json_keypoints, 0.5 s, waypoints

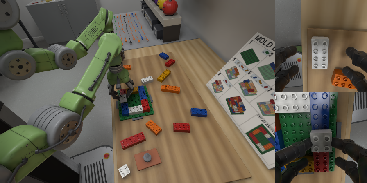R 377 113 867, 0 0 -100, -98 18 0, 24, tips 18 -19 145, 18 21 146, -18 31 146, -18 -30 146. L 415 443 859, 0 0 -100, 99 -15 0, 77, tips 19 46 146, 18 -46 147, -18 -46 147, -18 45 147. Base. Camera 329 -362 1356, 17 67 -72, 94 -34 -9
{"right": {"points": [376.9, 113.4, 987.4, 398.4, 109.2, 867.3, 354.8, 117.1, 867.4], "thumb": [18.4, -19.2, 145.5], "index": [18.4, 21.2, 145.8], "middle": [-18.4, 30.5, 146.4], "ring": [-18.4, -30.3, 146.5]}, "left": {"points": [415.4, 443.7, 978.9, 462.5, 436.1, 858.7, 367.1, 450.8, 859.1], "thumb": [18.7, 46.2, 146.4], "index": [18.4, -46.4, 146.6], "middle": [-18.4, -45.7, 146.7], "ring": [-18.4, 45.4, 146.7]}, "base": [0.0, 0.0, 0.000]}

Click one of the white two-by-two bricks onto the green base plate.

{"right": {"points": [378.7, 116.8, 979.9, 393.0, 114.0, 859.9, 363.8, 119.3, 860.0], "thumb": [18.4, 14.3, 126.6], "index": [18.4, -26.8, 114.9], "middle": [-18.4, 32.5, 146.4], "ring": [-18.4, -32.2, 146.5]}, "left": {"points": [415.5, 443.7, 978.8, 452.1, 437.7, 858.7, 377.6, 449.2, 859.0], "thumb": [18.7, 34.3, 146.4], "index": [18.4, -34.5, 146.6], "middle": [-18.4, -34.0, 146.7], "ring": [-18.4, 33.6, 146.7]}, "base": [-0.1, 0.0, 0.000]}
